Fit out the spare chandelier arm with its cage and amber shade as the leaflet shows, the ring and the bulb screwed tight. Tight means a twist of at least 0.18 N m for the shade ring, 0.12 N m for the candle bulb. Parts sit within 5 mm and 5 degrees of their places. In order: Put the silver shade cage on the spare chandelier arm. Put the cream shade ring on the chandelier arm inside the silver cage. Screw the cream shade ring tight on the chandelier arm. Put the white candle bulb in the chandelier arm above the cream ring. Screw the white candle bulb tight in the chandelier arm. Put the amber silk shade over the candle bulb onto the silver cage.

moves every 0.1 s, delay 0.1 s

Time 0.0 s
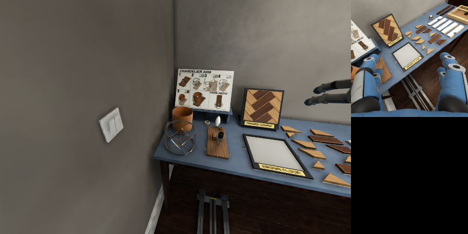C532 R604538316553561559566515426126t518426647i518574647m482574647r482426647e531483194

hold
B504500500
B515500500
B530500500
B543500500
B552500500
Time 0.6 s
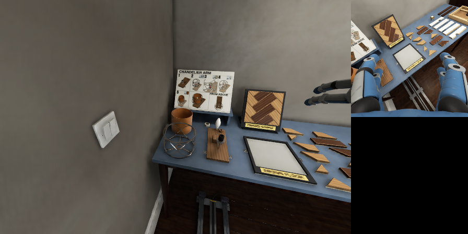C532 R606538317553561559566515426126t518426647i518574647m482574647r482426647e532483193

B558500500
B560500500
B557500500
B550500500
B540500500
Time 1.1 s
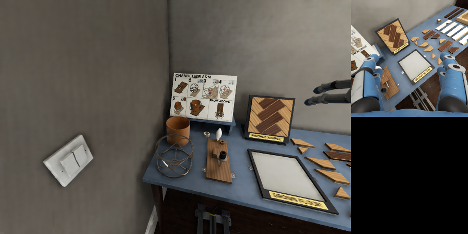C531 R607535321553561559566515426126t518426647i518574647m482574647r482426647e535479200

B528500500
B513500500
hold
hold
hold
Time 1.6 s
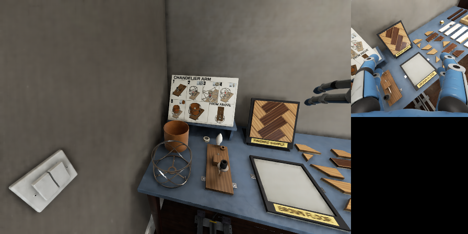C531 R604534315553561559566515426126t518426647i518574647m482574647r482426647e532478194

hold
hold
R487504504496492496500t500502500i500498500m500498500r500502500
R473508509492482491500t500506500i500494500m500494500r500506500
R461512512488474487500t500509500i500491500m500491500r500509500
R454516514486470485500t500510500i500490500m500490500r500510500
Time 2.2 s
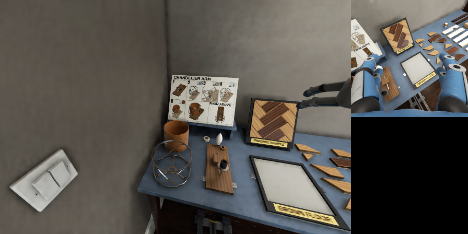C531 R596536318547561563579502439123t518430647i518570647m482570647r482431647e536479191

R451519515485467485500t500509500i500490500m500490500r500510500
R451520515484465485500t500507500i500489500m500489500r500511500
R452522515483465485500t500506500i500489500m500489500r500511500
R452523516483465486500t500505500i500489500m500489500r500511500
R452524516483464486500t500506500i500489500m500489500r500511500
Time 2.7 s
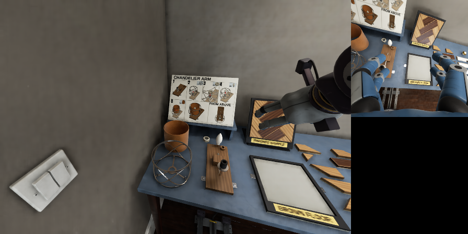C531 R570547326525571566594466501094t518443647i518553647m482553647r482447647e548476195

R452524516482463487500t500507500i500489500m500489500r500511500
R453524518482463487500t500508500i500489500m500489500r500511500
R454526518483463487500t500509500i500489500m500489500r500511500
R454527518483462488500t500509500i500488500m500488500r500512500
R454526519483462489500t500509500i500495500m500495500r500505500
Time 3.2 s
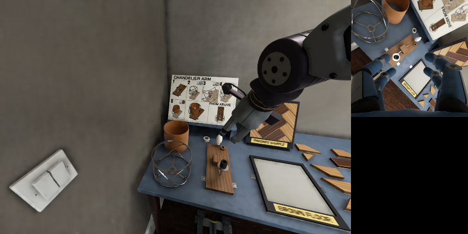C531 R544561334505586550558456569067t518454647i518538647m482538647r482462647e552470220

R454527519484462490500t500508500i500495500m500495500r500505500
R454528519485462490500t500509500i500496500m500496500r500504500
R455529520485463491500t500505500
R457531520486464492500t500505500
R459533520487464494500t500503499i500496499m500496499r500504499
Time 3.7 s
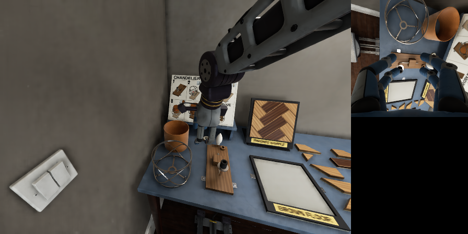C531 R522574343498597525496475597048t518466647i518531647m482531647r482470647e546470247

R461534519488464495500t500508498i500489497m500489497r500511497
R464538520490466496500t500503500i500500499m500500499r500500499
R469539520492468497500i500503500m500503500r500497500
R478536517495474498500
R487529512498481499500t500499500i500503501m500503501r500497501
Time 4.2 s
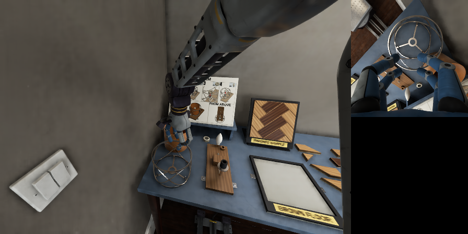C531 R501594353500600502435498576039t518471646i518526646m482526646r482474646e532481278

R493520508499487500500
R497512505500493500500
R499505502501497500500
hold
hold
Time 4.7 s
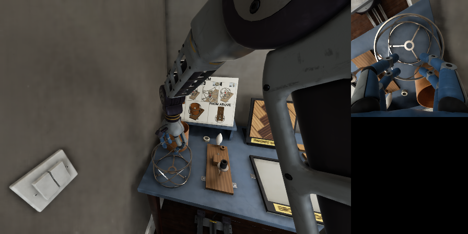C531 R497604357501600500420501560043t518470647i518529647m482529647r482471647e527486286

hold
hold
R499511497
R498521495
R498519495500499500500
R499514497
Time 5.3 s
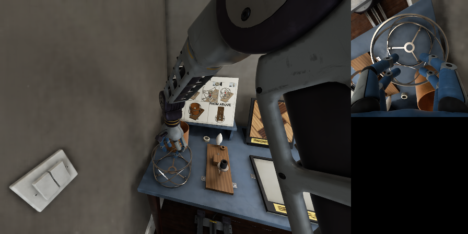C531 R497609355501600500420501560043t518470647i518529647m482529647r482471647e526487288

R500525499
R500540500
R500547500
R500546500
R500540500
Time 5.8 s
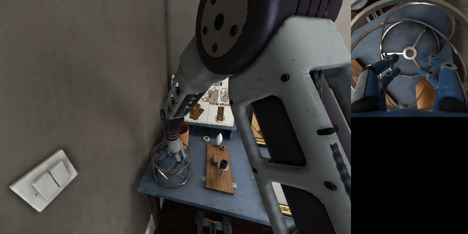C531 R497627355501600500420501559043t518470647i518529647m482529647r482471647e523494296

R500531499
R500522499
R500514500
R500508500
R501505500
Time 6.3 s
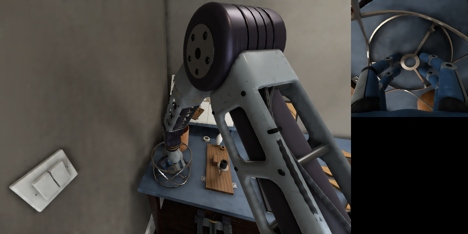C531 R497641355500600500419500559043t518470647i518529647m482529647r482471647e519502304

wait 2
Rt500503500i500497500m500496500r500503500
Rt500505500i500495500m500495500r500505500
hold
Rt500505500i500495500m500495500
Rt500505500i500495500m500495500r500504500
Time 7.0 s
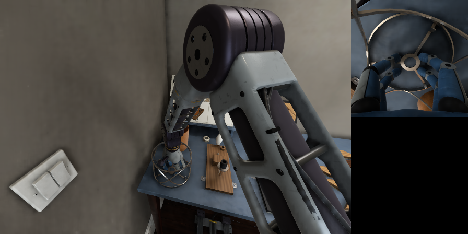C531 R497641355500600500420500559036t518474647i518526646m482525647r482474646e519502304

Rt500505500i500495500m500495500r500504500
Rt500505500i500495500m500495500r500504500
Rt500505500i500495500m500495500r500504500
Rt500505500i500495500m500495500r500504500
Rt500505500i500495500m500495500r500504500
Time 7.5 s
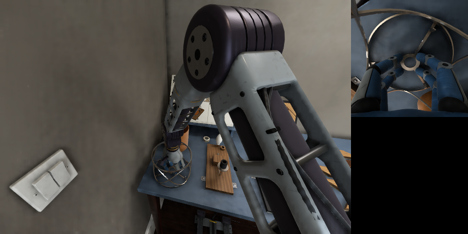C531 R497641355500600500419500559025t518480647i518522647m482520647r482479646e519502304

R500503499t500505500i500500499m500494500r500504500
Rt500505500r500504501
Rt500506500i500501500m500498500r500504501
Rt500501499m500498499r500505500
Rt500504498i500497499m500494497r500504498
Rt500507497i500491497m500488496r500508496
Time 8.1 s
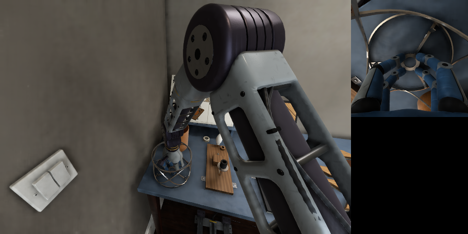C531 R497641355500600500419500559021t519484647i518522647m482520647r482484647e519502304

Rt500510496i500486495m500483494r500513494
Rm500483494
R500502500t500510496
R500501500
R500497500
R500491499
R500484500
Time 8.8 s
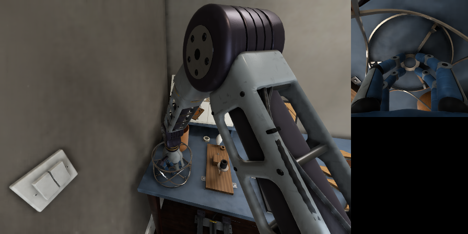C531 R497640355500600500419500559020t520485646i518521646m482519647r482483647e519501303

R500479500
R500481500
R500490500
hold
R500499500
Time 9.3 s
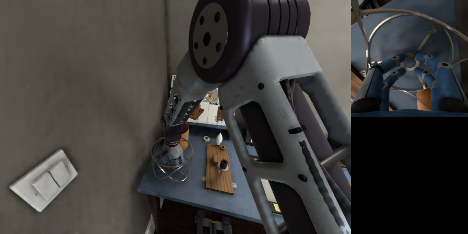C531 R497633355500600500419500559020t520485646i518521646m482519647r482483647e521498300

hold
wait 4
R504487498500509500500
R509474497500519500500
R513463496500522501500
R516458496499523501500
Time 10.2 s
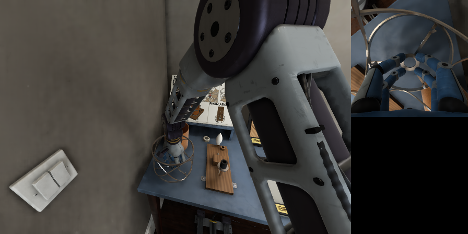C531 R499627354500600500428500570020t520485646i518521646m482518647r482483647e523494296

R520455495499524500500
R523458494500524499500
R529462492500525500500
R535468490500527500500
R541477489499528500500
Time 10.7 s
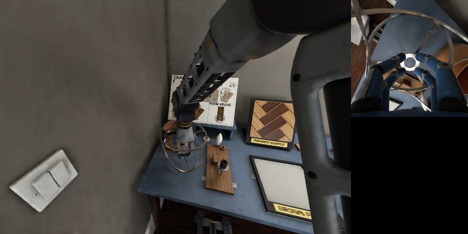C531 R510605351500600500467500594019t520485646i518521646m482518647r482483647e534482282

R544484488499529500500
R546492488500530500500
R546496487500531499500
R547500487499531499500
R546502487499531500500
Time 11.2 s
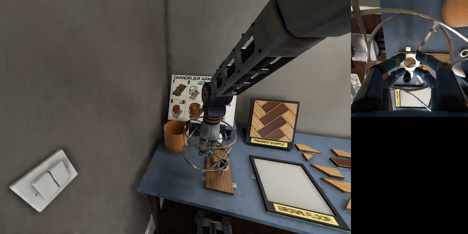C531 R537598344500600500529500596019t520485646i518521646m482518647r482483647e547476270

R538506490500529500500
R527508492500526499500
R515508496500516499500
R507507498500507499500
hold
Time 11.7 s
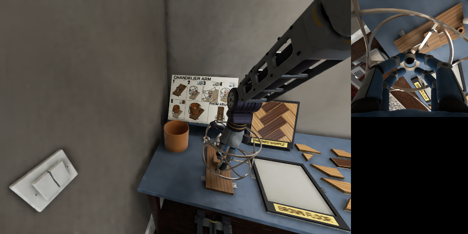C531 R552601339500600500566500575019t520485646i518521646m482518647r482483647e551475269

R500501500
hold
hold
R497502500
R495504500
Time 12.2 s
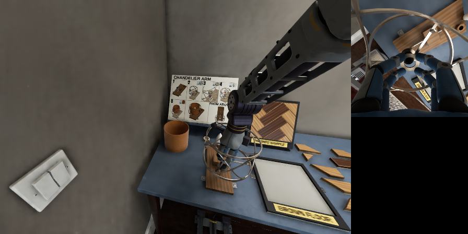C531 R552603339500600500567500574019t520485646i518521646m482518647r482483647e551476270

hold
R499500499
hold
hold
R500500500
R501501500
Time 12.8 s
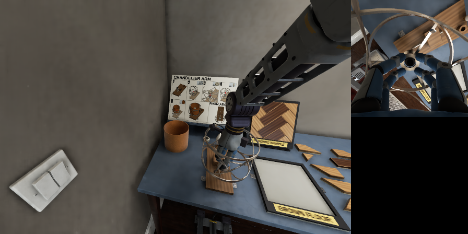C531 R551604339500600500567500574019t520485646i518521646m482518647r482483647e550476271

R501501500
R501502499
R501502499
R502502499
R501503500
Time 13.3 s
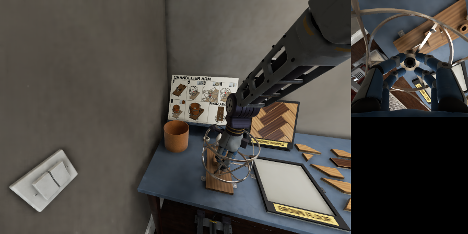C531 R552605339500600500567500574019t520485646i518521646m482518647r482483647e551476272

R499503500
hold
hold
hold
R500503500
R500507500500499500500
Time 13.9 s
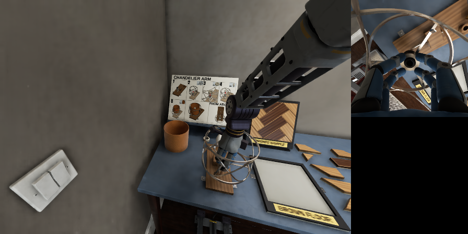C531 R551606339500600500567500574019t520485646i518521646m482518647r482483647e551477273

R500510501
R500510500
R500509500
R500507500
hold
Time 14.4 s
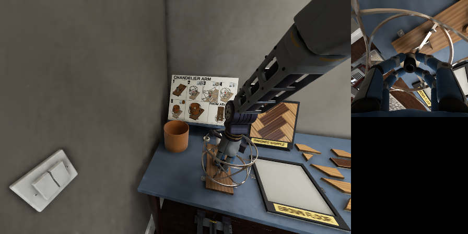C531 R551612339500600500566500575019t520485646i518521646m482518647r482483647e551478277

hold
R500501500
Rt499505498i500491497m500489496r500509496
Rt499496500i500498499m500499499r500499499
Rt499490500i500504500m500506500r500492500
Rt499489500i500505500m500507500r500491500
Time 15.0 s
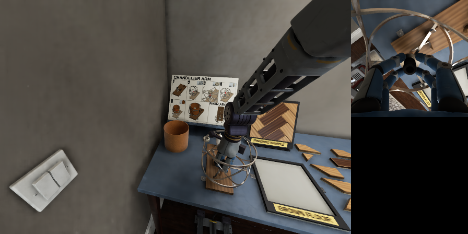C531 R551612339500600500566500575020t520485646i518521646m482518647r482483646e551478277

Rt499490501m500508501
Rt499497500m500504500r500497500
Rm500501500
R500498500500498500500t500501500m500501500r500499500
R500487500500488500500
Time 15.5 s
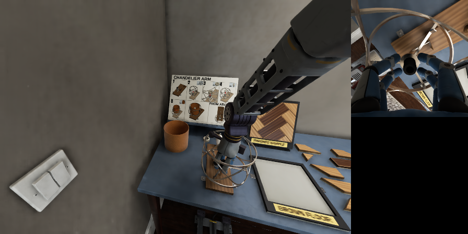C531 R551612339500600500566500575035t518474646i518525646m482525647r482475646e551478277

R500473500500478500500
R500460500500473500500
R500453502500473500500
R501450506500473500500
R503452512500473500500
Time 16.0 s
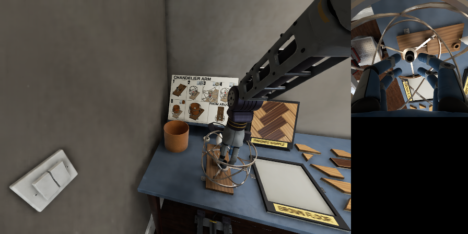C531 R552594339500600500529500596035t518474647i518525646m482526647r482474646e551473263

R506459523500474500500
R509468533499475500500
R511479541499475500500
R512488546500475500500
R513498549501475499500
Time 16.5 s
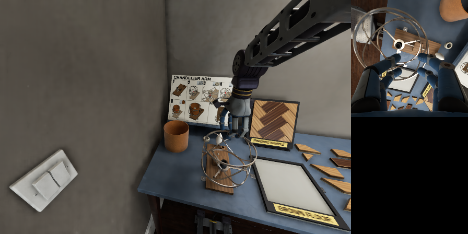C531 R555576353500600500485500599035t518474647i518525646m482526647r482474646e552475268

R513505549501475499500
R512513547500475500500
R512521544500475500500
R511529539501475500500
R509535534501474500500
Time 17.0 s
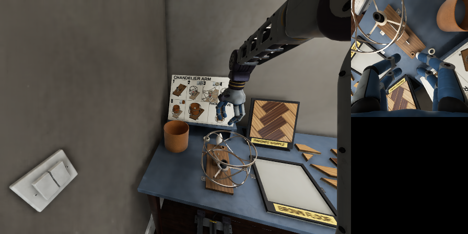C531 R563582381500600499437501578035t518474647i518525646m482526647r482474646e556489295

R507541528501474500500
R506543522501474499500
R505537516501474499500
R503530512501477500500
R502519508501486500500
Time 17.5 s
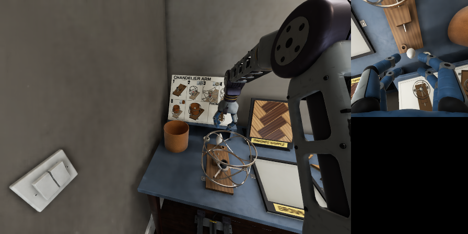C531 R566601393500600499410501543035t518474647i518525646m482526647r482474646e557500308

R501511504
R500505501
hold
R500500500
hold
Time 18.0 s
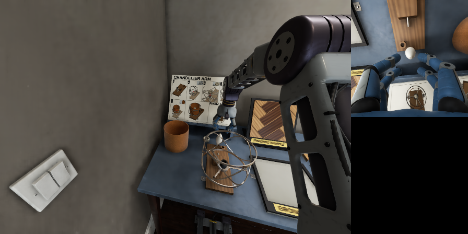C531 R566607395500600500405500532035t518474647i518525646m482526647r482474646e558503311

R500501500
R499507500
R498516499
R498525499
R499531500
R499529500
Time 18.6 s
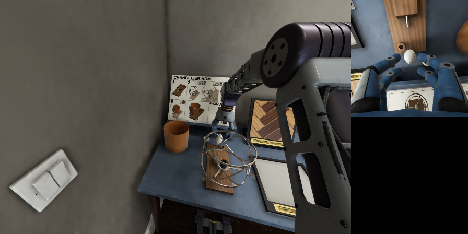C531 R566615395500600500405500532035t518474647i518525646m482526647r482474646e558505313

R500523499
R500516500
R500513500
R500509500
R500505500
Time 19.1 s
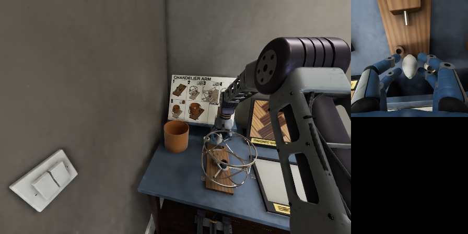C531 R566626395500600500405500532035t518474647i518525646m482526647r482474646e558511317

R500502500
hold
Rt500502500i500499500m500498500r500501500
Rt500505500i500496500m500495500r500505500
hold
Rt500505500i500496500m500495500r500505500
Rt500505500i500496500m500495500r500505500
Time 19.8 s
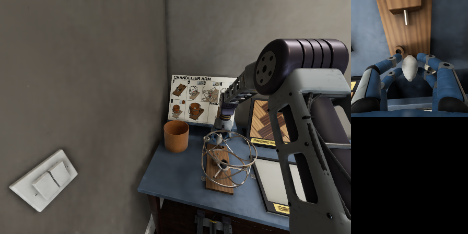C531 R566627395500600500405500532029t518478647i518523646m482522647r482477646e558511318

Rt500505500i500496500m500495500r500505500
Rt500505500i500496500m500495500r500505500
Rt500505500i500496500m500495500r500505500
Rt500505500i500496500m500495500r500505500
Rt500499500i500496500m500500499r500505500
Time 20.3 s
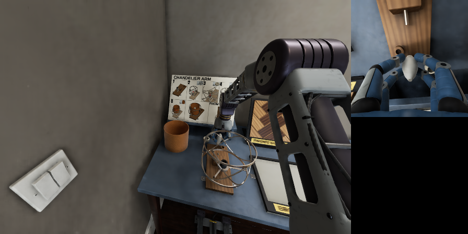C531 R566627395500600500405500532017t518485647i518518646m482516647r482484646e558511318

Ri500501500m500500499r500502500
Rt500505498i500495498m500493497r500504498
Rt500510496i500491496m500488496r500508496
Rt500509497r500509496
Ri500491497
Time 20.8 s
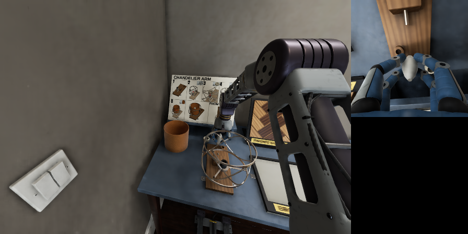C531 R566627395500600500405500532012t519487646i518516646m482514646r482487646e558511318

R500499500
R500497500
R500492500
R500487500
R500482500
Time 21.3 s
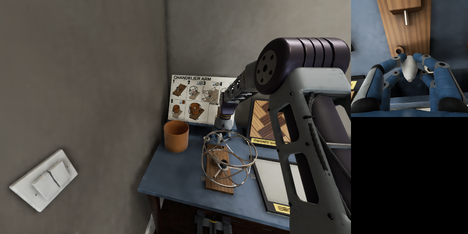C531 R566624395500600500405500532007t519490645i518513645m482510645r482490645e558509316

R500480500
R500487500
hold
R500500500
hold
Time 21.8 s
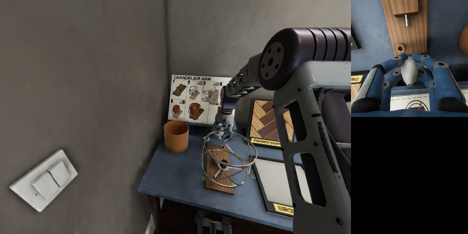C531 R566618395500600500405500532007t519490645i518512645m482510645r482490645e558507315

R501499499
R505497494499500500500
R509495488498501501500
R511496485
R510498486498500501500
R507501491
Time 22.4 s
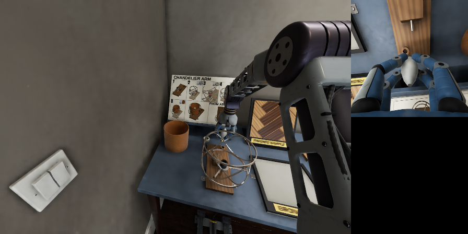C531 R569616390499600498405500532007t519490645i518512645m482510645r482490645e560504311

R504504496
R501503499499500500500
hold
Rr501504499
hold
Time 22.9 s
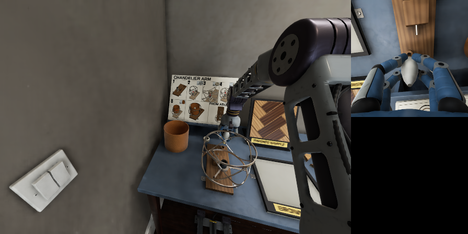C531 R571617388499600496405500532007t519490645i518512645m482510645r482490645e561504312

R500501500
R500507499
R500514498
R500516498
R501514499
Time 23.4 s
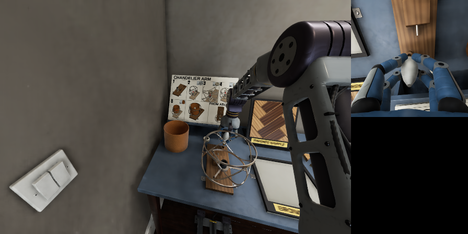C531 R571621388499600496405500532007t519490645i518512645m482510645r482490645e561506313

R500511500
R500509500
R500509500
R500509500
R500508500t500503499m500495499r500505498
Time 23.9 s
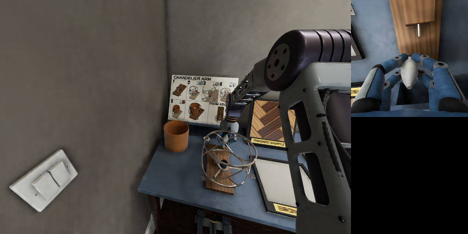C531 R571627388499600496405500532002t519492645i518510644m482508644r482492645e561508315

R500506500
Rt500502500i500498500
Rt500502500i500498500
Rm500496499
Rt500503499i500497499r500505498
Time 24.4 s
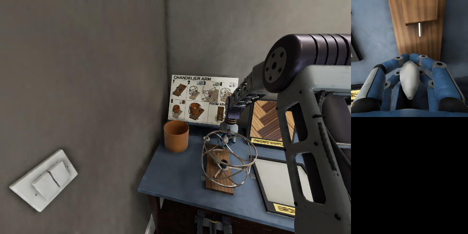C531 R571629388499600496405500532000t519494644i518508644m482506644r482493644e561509316

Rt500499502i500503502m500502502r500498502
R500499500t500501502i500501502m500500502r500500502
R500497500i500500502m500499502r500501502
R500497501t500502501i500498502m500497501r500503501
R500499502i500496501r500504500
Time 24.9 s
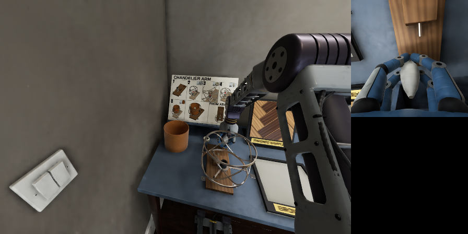C531 R571628388499600496405500532000t519494647i518509646m482507647r482492647e561509315

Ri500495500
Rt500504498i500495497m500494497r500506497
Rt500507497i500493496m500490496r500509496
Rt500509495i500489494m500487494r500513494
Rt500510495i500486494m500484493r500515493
